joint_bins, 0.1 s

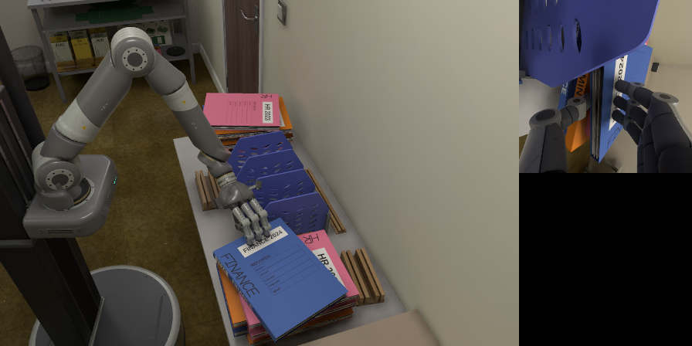R joints -23 36 -9 123 -102 54 139, 603 -78 165, 43 -69 -58, 31 -49 81, 34, tips 0 -33 175, 30 24 177, 0 24 177, -30 24 177. Torso joints 732. Base. Camera 578 -915 1181, 3 74 -67, 100 -4 1

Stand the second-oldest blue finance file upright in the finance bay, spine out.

128 128 128 128 128 128 128 31 128 128 128 128 128 128 128 128 128 128 128 128 128 128 128 128
